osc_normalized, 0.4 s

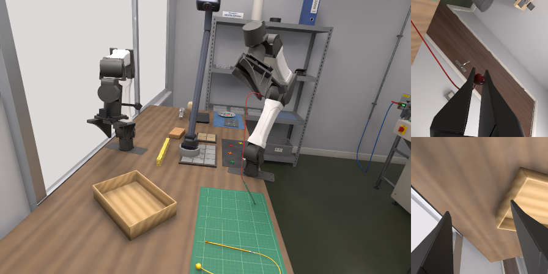R 258 -204 151, 16 -2 -99, 6 100 -1, 75. L 304 282 386, 89 0 -46, 40 50 77, 12. Camera 963 272 511, -90 -19 -38, -24 97 9

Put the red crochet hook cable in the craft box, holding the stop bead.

[0.000, 0.000, 0.000, 0.000, 0.000, 0.000, -1.00, 0.046, -0.202, 0.438, 0.289, -0.353, -0.288, 0.75]
